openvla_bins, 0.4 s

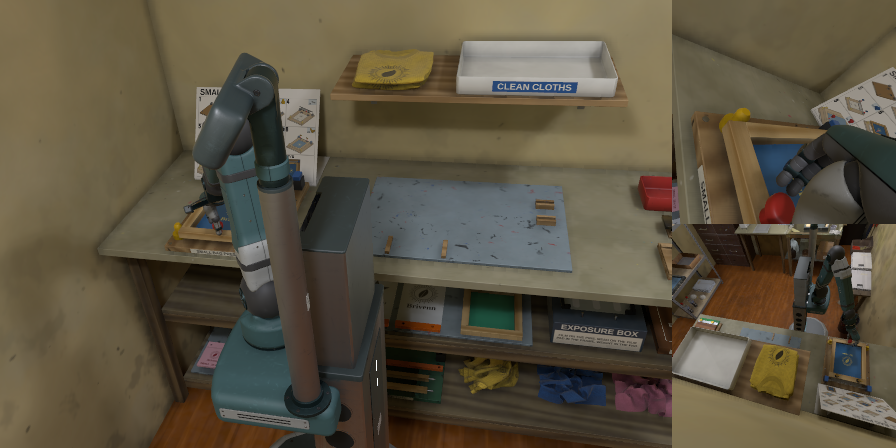R -330 2 1661, 6 79 61, -42 -53 73, 44, tips 14 17 124, 18 75 125, 2 76 125. Base. Camera 1004, -7 -82 -57

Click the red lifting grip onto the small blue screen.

128 124 126 129 128 128 119 129 131 128 128 125 128 129 127 129 128 128 128
